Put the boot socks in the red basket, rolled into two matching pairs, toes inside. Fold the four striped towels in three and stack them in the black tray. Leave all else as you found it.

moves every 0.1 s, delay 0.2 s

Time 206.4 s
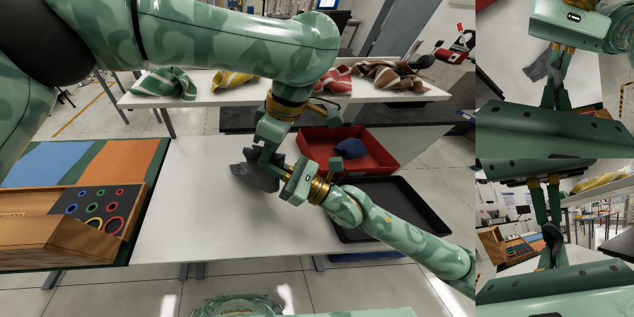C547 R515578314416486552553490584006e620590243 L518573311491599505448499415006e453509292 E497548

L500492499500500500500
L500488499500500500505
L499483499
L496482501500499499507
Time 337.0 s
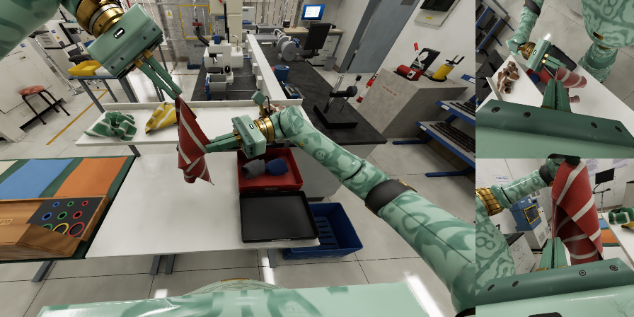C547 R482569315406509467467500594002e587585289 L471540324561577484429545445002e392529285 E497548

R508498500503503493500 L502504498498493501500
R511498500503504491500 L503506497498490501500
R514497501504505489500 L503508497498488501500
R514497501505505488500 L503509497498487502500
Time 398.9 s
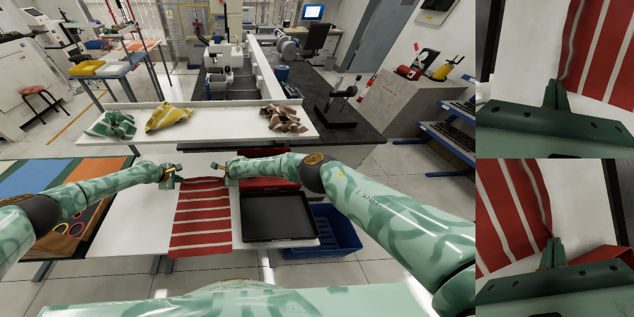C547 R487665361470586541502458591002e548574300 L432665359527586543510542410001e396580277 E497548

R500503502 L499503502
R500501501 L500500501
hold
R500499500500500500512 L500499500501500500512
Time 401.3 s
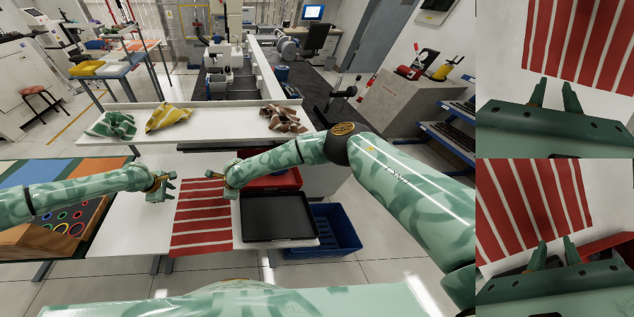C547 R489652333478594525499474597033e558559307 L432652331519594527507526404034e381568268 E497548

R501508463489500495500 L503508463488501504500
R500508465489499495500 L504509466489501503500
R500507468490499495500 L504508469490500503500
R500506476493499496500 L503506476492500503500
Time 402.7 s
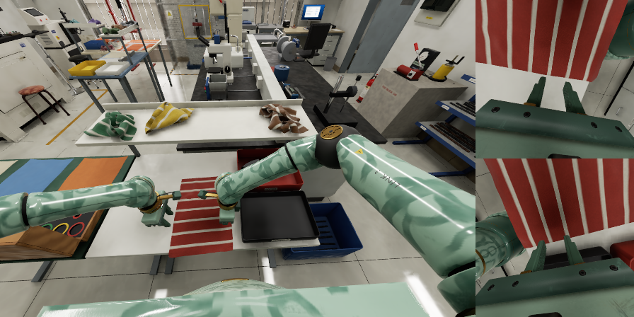C547 R489658309489599499495500600036e553560306 L434658307511599501505500400035e379568266 E497548

R504516505501498496500 L502515499500498505500
R504518505501498495500 L503517499500498505500
R505519505501498495500 L503518499499498505500
R504517505501498496500e496519493 L502517499500498504500
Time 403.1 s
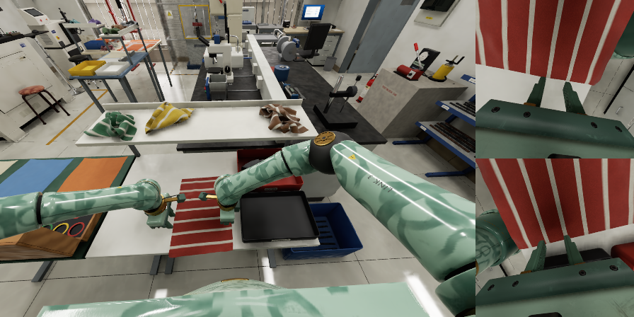C547 R490663310494600500494500600036e551563305 L435663307506600500506500400035e382570268 E497548

R503515503500499497500 L502514499500499503500
R502512501 L501512499
R500509500 L501509499
R500506500 L500506499
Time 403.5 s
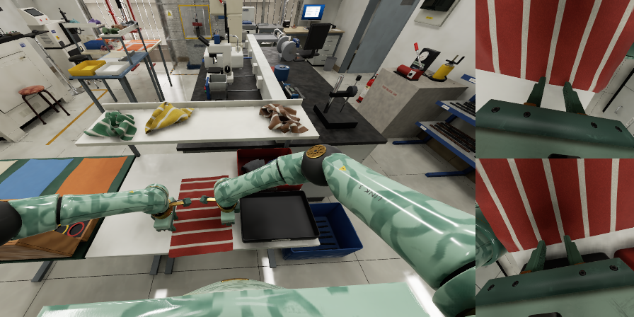C547 R492671312500600499492501600036e548571302 L436670306501600500508500400035e387575271 E497548

R500504500 L500503500
hold
hold
L500500499
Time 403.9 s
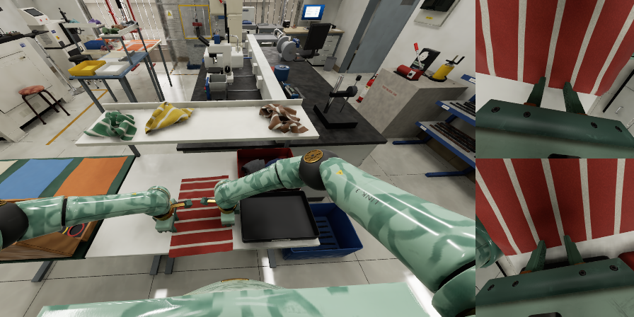C547 R492673312500600500492500600036e547572301 L436672306501600500508500400035e388576271 E497548

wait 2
R500500500 L500500500
R500501500 L500501500
R500502499
L500501500
hold
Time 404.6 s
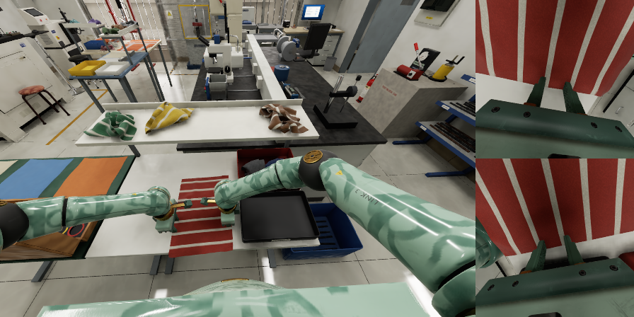C547 R492673312500600500492500600036e547573301 L436673306501600500508500400035e388576271 E497548

R500500500
hold
hold
R500500500
R500501500
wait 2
R500501500500500500492 L500501499500500500493
hold
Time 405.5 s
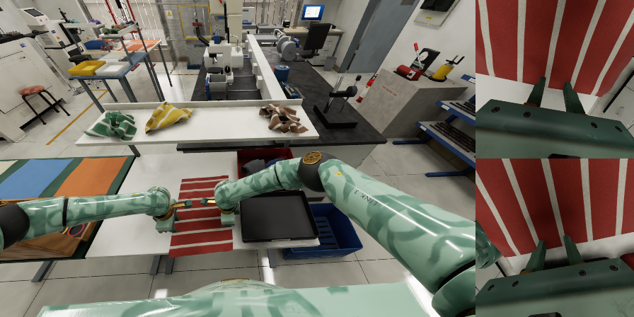C547 R492674312500600500492500600036e547573300 L436673306501600500508500400035e388576271 E497548

R501501499
hold
hold
hold
hold
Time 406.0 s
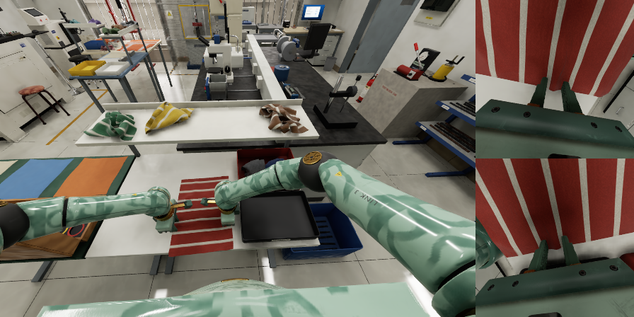C547 R492674312500600500492500600028e547573300 L436673306501600500508500400028e388576271 E497548

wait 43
R500501499500500500492 L500501500500500500492
hold
hold
R500501500 L500500499500500500497
L501500499500500500490
hold
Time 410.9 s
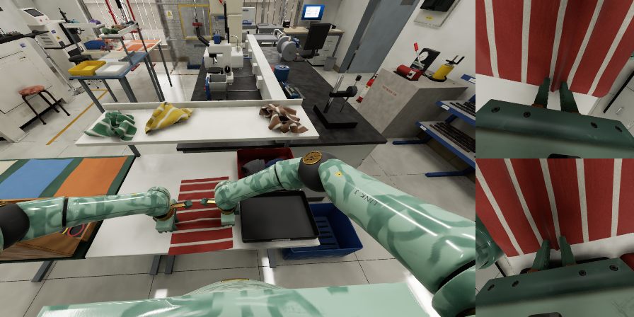C547 R492674312500600500492500600020e547573300 L436673306501600500508500400017e388576271 E497548

L500501500500500500510
R500501500500500500492
L500500500500500500492
R501501499 L499500500
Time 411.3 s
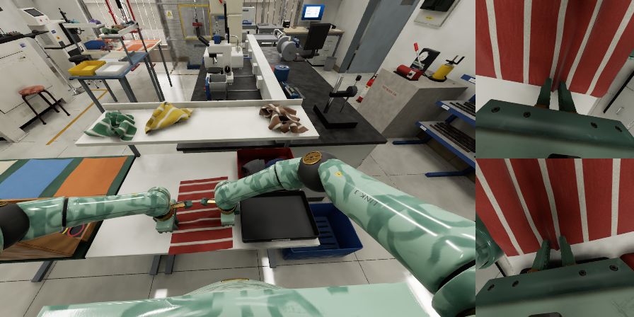C547 R492674312500600500492500600018e547573301 L436673306501600500508500400020e388577271 E497548

hold
hold
L500500499500500500497
L500500499500500500509
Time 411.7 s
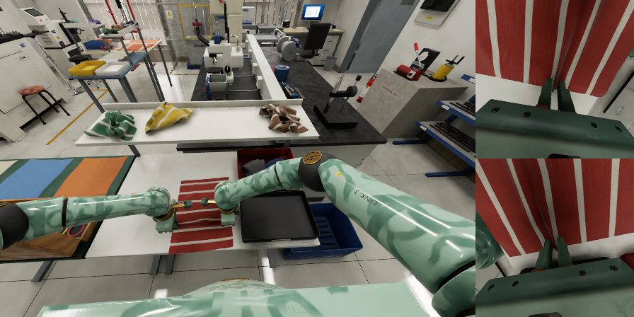C547 R492674312500600500492500600012e547573300 L436673306501600500508500400012e388576271 E497548

hold
R500501500500500500496 L500500500500500500497
R500500500 L501500500
R500500499500500500497 L501500500500500500497
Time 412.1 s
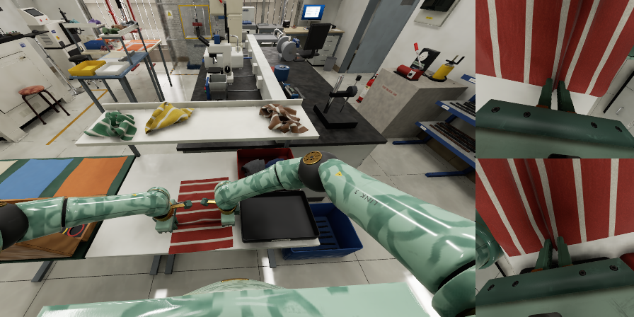C547 R492674312500600500492500600012e547573300 L436673306501600500509500400011e388576271 E497548

hold
R500500500500500500505 L500500500500500500505
R500500500500500500495 L500500500500500500495
hold
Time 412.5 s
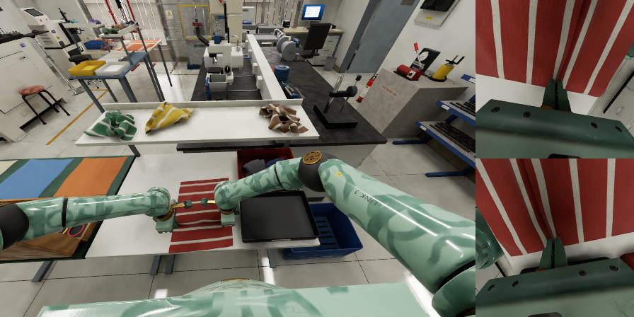C547 R492674312500600500492500600003e547573300 L436673306501600500509500400002e388576271 E497548

R501500500
hold
hold
hold
hold
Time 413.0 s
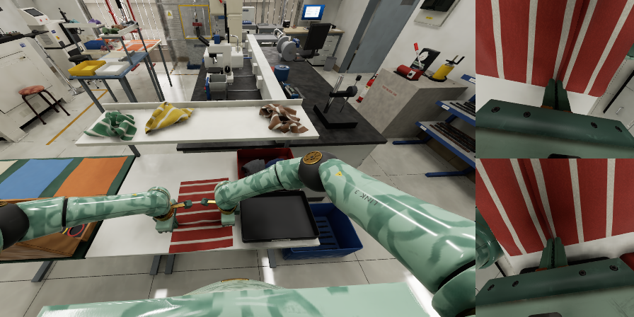C547 R492674312500600500492500600002e547573300 L436673306501600500509500400002e388576271 E497548

R500496500 L500495500
R500490500 L500490501
R500481501500501500500 L500482502500501500500
R501474502 L501474503500502500500
R501470503499502500500 L500469503500502500500
R500468502499502500500 L500468504499502500500
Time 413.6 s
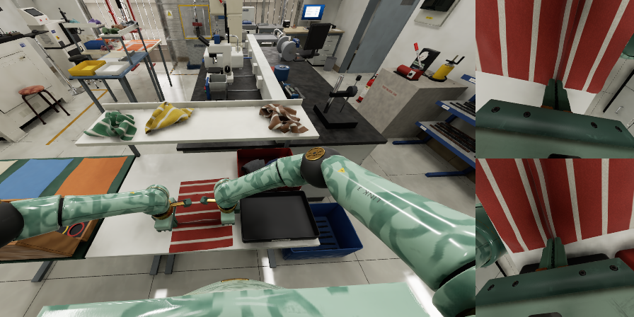C547 R492668313500600501493499600002e549568303 L436667307501600500507500400002e386573271 E497548

R500467502500502500500 L501467503499502500500
R501465501 L502466503
R502464500500501500500e508471507 L502464502500501499500
R503462500500501501500e510470506 L502462502
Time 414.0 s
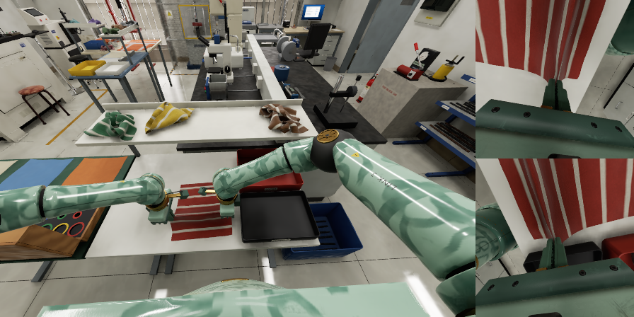C547 R492656314499600500495500600002e552561306 L436655308501600500505500400002e383568271 E497548

R503462500499500501500e512471505 L502461502500500499500
R503461500499500501500 L503461503500500498500e495479501
R503461500499500502500 L503462502
R503460500 L503461502500500498500
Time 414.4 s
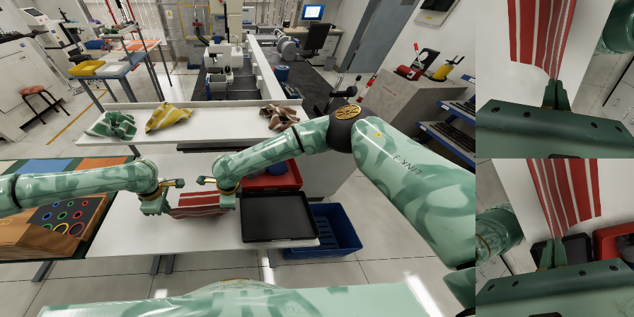C547 R493638314498600500496500600002e557545309 L437637309502600500504500400002e379557270 E497548

R505463499500500501500 L505463501
R507465499500500501500 L507464502500500499500
R513469497 L513468500499500498500
R520473496500500502500 L520473498
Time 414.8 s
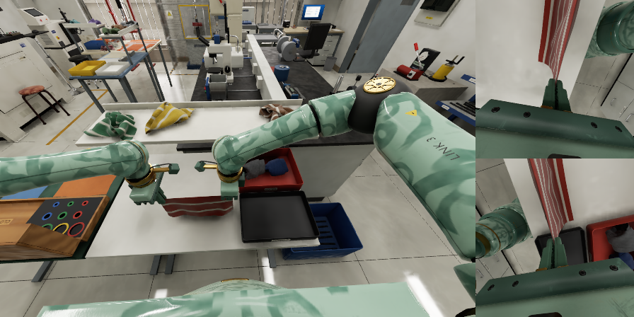C547 R494624314495600500496500600002e561537309 L438623310505600501504500400002e377552270 E497548

R526478494500500502500 L526477496500500498500
R530480493500500502500 L530480495
R531481493 L531481495500500498500
R531481493499500501500 L531481495500500498500
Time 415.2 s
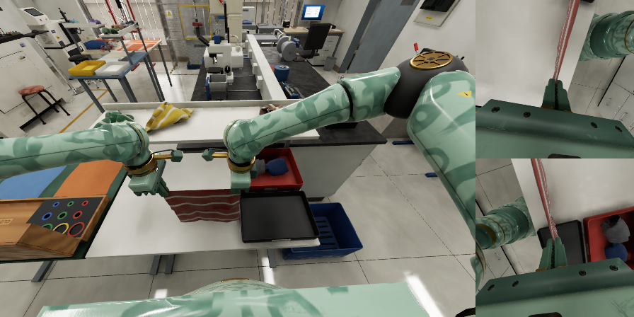C547 R502612312493600500496499600002e572529307 L446611309507600500504500400002e380546274 E497548

R531483493499500501500 L531482494500500498500
R532485493500500502500 L532485494500500498500
R533490493 L533489494
R535493494 L534493494
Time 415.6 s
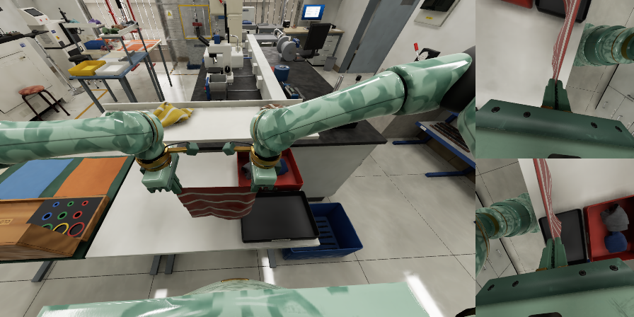C547 R515604309490600500496500600002e587524302 L459604307509600500504500400002e386542281 E497548

R536497494 L535497494
R536499494 L536499494500500499500
R536500494 L537499494
R536500494 L537499494
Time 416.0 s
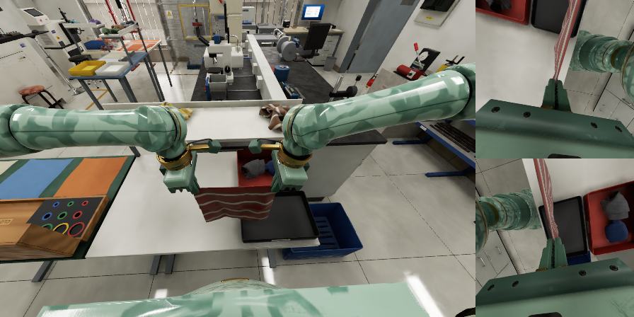C547 R529601306488599500496499600002e603523294 L473601304510599500505500400002e397539290 E497548

R537500494 L536499494
R537500494 L536500494
R536499494 L536500493
R536500494 L536500494
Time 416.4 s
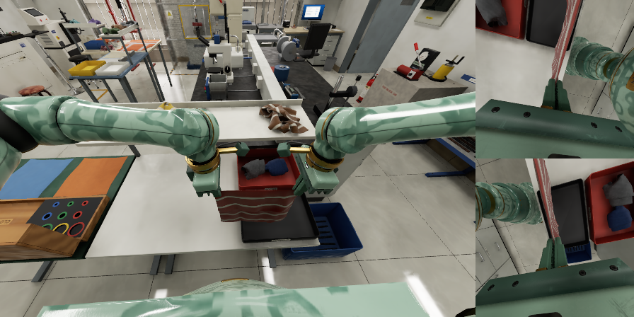C547 R545601304489599500496500600002e617526283 L489600302511599500505499400002e411538297 E497548

R534501494 L534500494
R532502495 L532502494
R526504495 L527505494
R521507495 L521508495
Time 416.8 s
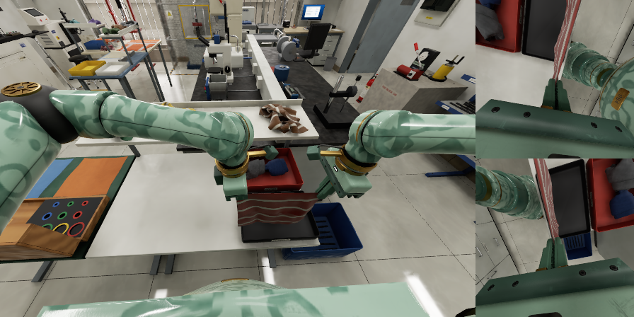C547 R562602301489599500496500600002e630532265 L506601299510599500505499400002e429537302 E497548

R514511496 L514511496
R509513498 L509512497
R504514499 L504514498
R502514499 L501515499
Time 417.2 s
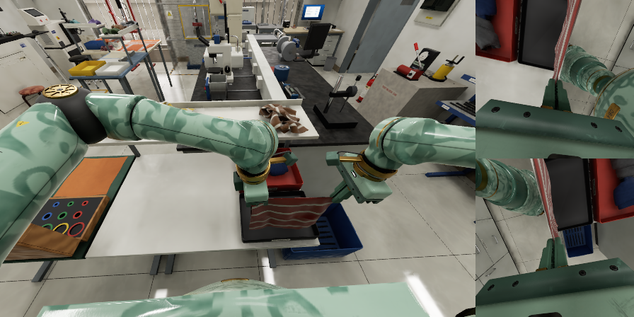C547 R570605299489599499496500600002e633536259 L514605297511599500505499400002e437540303 E497548

R500515499 L500515500
R500514500 L500514500
R500510500 L500510500
R500506500 L500506499
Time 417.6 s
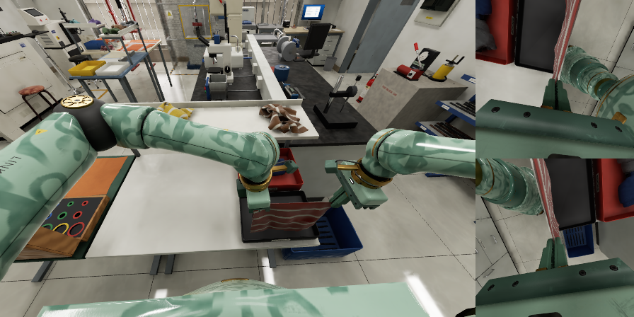C547 R571611299489599499496500600002e634537259 L515610297511599500505499400002e437544303 E497548

hold
hold
hold
L499500500
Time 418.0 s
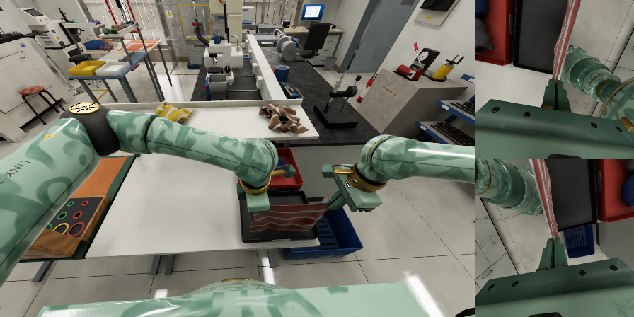C547 R571614299489599500496500600002e633538260 L515613297511599500505500400002e438546303 E497548

hold
R499499500
hold
hold
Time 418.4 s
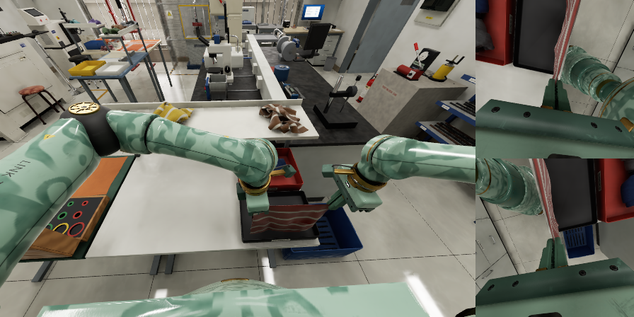C547 R571614299489599500496500600002e633538260 L515614297511599500505500400002e437546303 E497548

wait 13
R499501500 L500501500
R499503500 L500503500
R499506501 L499505501
R499508502 L498507502
R499508505 L498508505
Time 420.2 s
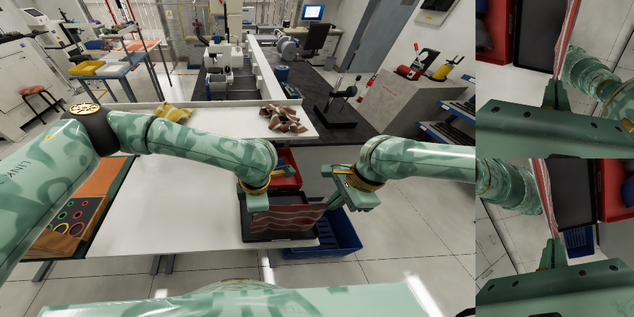C547 R570615299489599500496500600002e633538261 L515614297511599500505499400002e438547303 E497548

R498506508 L499507508
R499504512 L499505512
R499503515 L499503515
R499502517 L499502517
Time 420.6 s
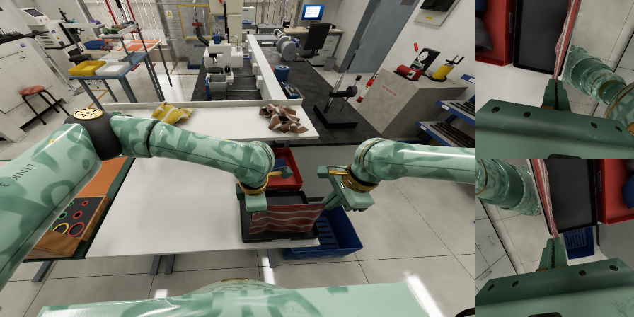C547 R570618302489599499496500600002e631539265 L514618300511599500505499400002e437550302 E497548

R499502518 L499502518
R499504518 L498505517
R498507517 L498508517
R498510517 L499510517
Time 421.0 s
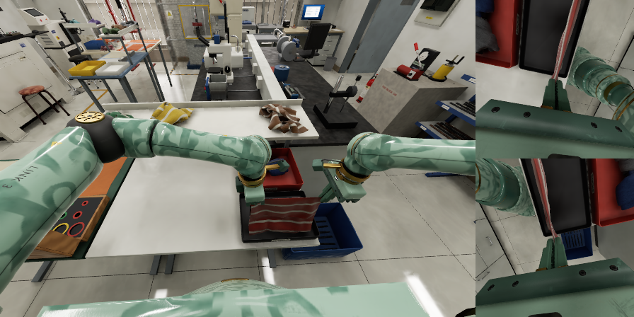C547 R570619308489599499496500600002e629538268 L514619306511599500505499400002e437550302 E497548

R499512517 L499512517
R499513517 L499513517
R499513517 L499513516
R499514515 L500515514
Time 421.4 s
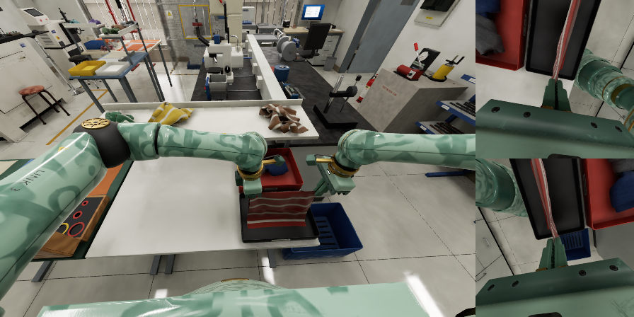C547 R569624317489599499496500600002e625540276 L513624315511599500504499400002e438555302 E497548

R499516513 L500516513
R499517512 L499517513
R499517512 L499517513
R499516512 L499517511
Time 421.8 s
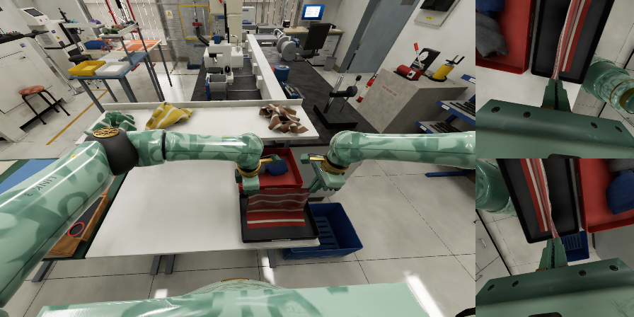C547 R569630322490599499496500600002e622542279 L513629320511599500505499400002e439559301 E497548

R500515511 L499515510
R500512508 L499511507
R500507505 L500506505
L500503502
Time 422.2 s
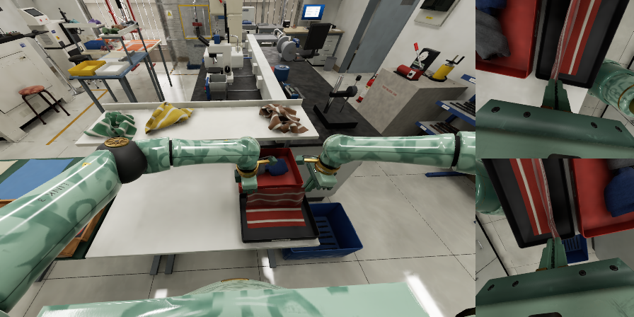C547 R569637327490599499496500600002e618546283 L513637325511599500505499400002e442564299 E497548

hold
hold
hold
hold
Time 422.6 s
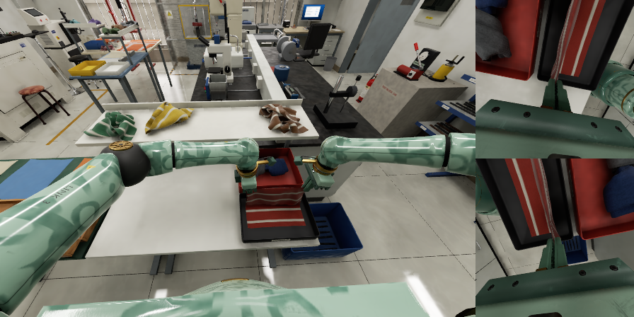C547 R569639329490599500496500600002e617547284 L513639327511599500505500400002e442565299 E497548

hold
hold
hold
hold
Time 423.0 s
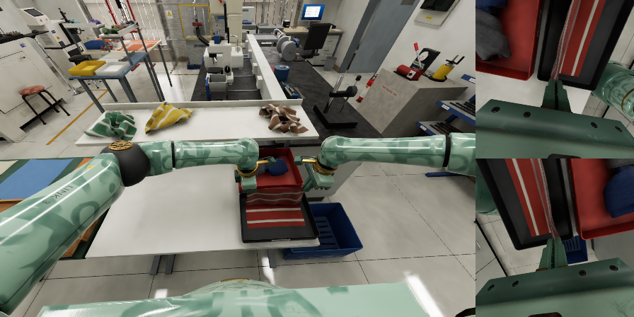C547 R569639329490599500496500600002e617547284 L513639327511599500505500400002e442565299 E497548

R500502501501500501500 L500502500501500500500
R500505502 L500504502
R500509503502500500500 L500509503503500501500
R499513505504500500500 L500513505504500501500
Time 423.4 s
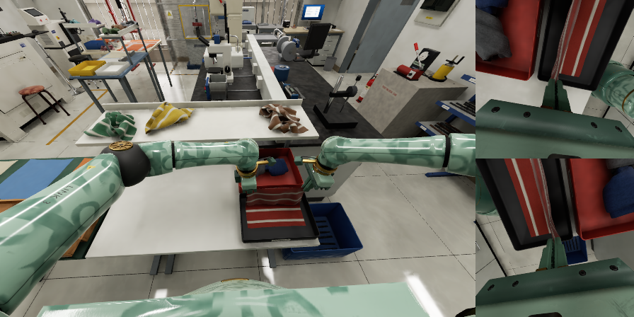C547 R569640329489599500496499600002e617548284 L513639327511599501505500400002e443566299 E497548

R499515506505501500500 L500515506504500500500
R499515506505501500500 L500516505505500500500
R500515502506500500500e499506500 L499515502506500500500
R500515498508500500500e502505497 L499514498508500500500
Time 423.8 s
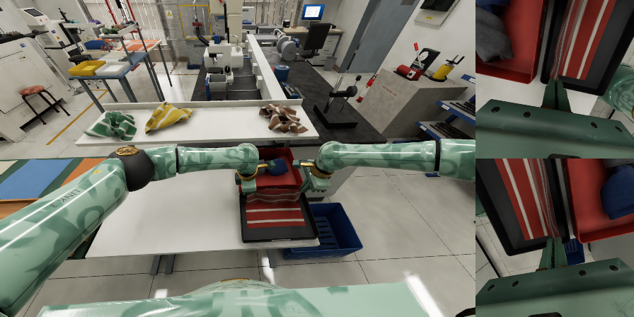C547 R569645331489599505496494600002e616550285 L513645329511599505505505400002e444568298 E497548

R500514493509501501500 L500514493509500500500
R501513489510501501500 L501513489510500501500
R501512487511501500500 L501512487511499501500
R500512487511501500500 L501512487511499500500
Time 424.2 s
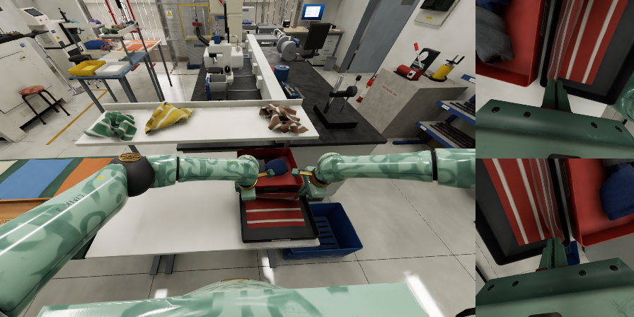C547 R569652330489598516497483599002e617553284 L513651328510598517505517402002e444571297 E497548

R500512487510500501500 L501512486509500500500
R500511487508500501500 L500511486507500500500
R501511486506500500500 L501511485506500501500
R501511485505500500500 L501511485506500501500
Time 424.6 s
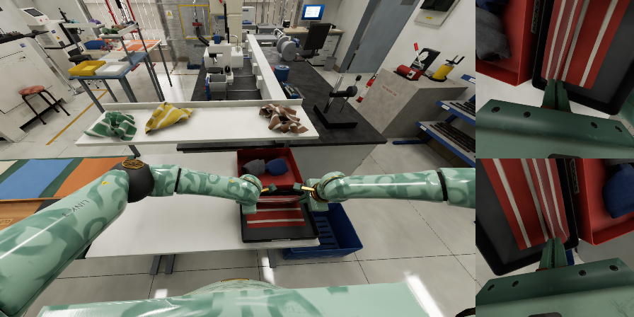C547 R569657325488595530498469595002e621558278 L513656323509595531505530405002e443575295 E497548

R501511484505500500500 L501511485505499500500
R501511484505501500500 L501511484505499500500
R501511485505501500500 L500510484505500501500
R501510485505500501500 L500511484505500501500
